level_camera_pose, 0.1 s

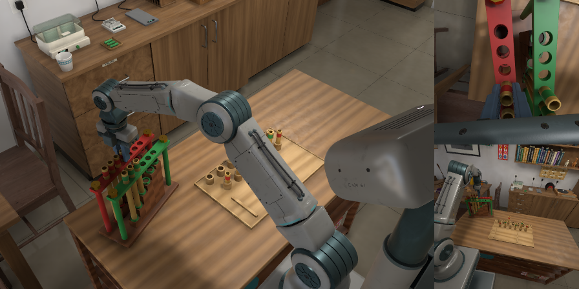R -281 880 872, 0 100 0, 88 0 -47, 17. Base. Camera 1119, 0 69 72, 100 0 0
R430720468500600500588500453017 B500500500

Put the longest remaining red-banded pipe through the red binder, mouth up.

R430720468500600500588500453011
